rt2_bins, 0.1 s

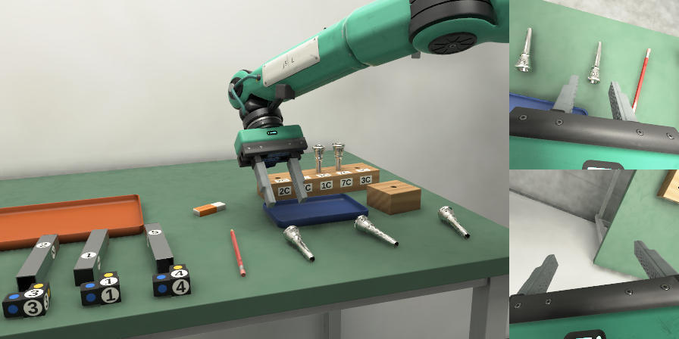R 667 -28 267, 2 3 -100, 8 100 4, 110. L 607 551 68, -57 35 -74, 53 85 -1, 44. Camera 140 1192 319, 62 -75 -25, -78 -63 -3

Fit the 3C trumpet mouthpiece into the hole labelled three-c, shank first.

0 128 128 128 128 128 128 0 128 128 127 128 128 128 153
